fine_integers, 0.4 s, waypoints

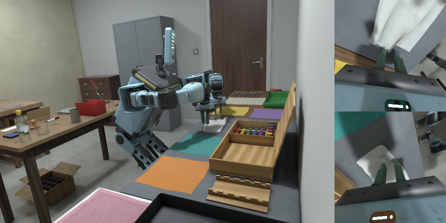R 486 -102 49, -1 -1 -100, -97 23 1, 22. L 514 106 41, 1 0 -100, -97 -24 -1, 22. Base. Camera 928 -1428 495, -46 85 -25, 89 45 -9
48626,-10194,4913,19420,-24575,-6,2219,51351,10571,4142,-24729,19269,-171,2176,0,0,0

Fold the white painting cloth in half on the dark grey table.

48884,-10038,2087,19427,-24582,0,2219,51401,10516,1513,-24737,19261,-135,2176,-11,-10,0
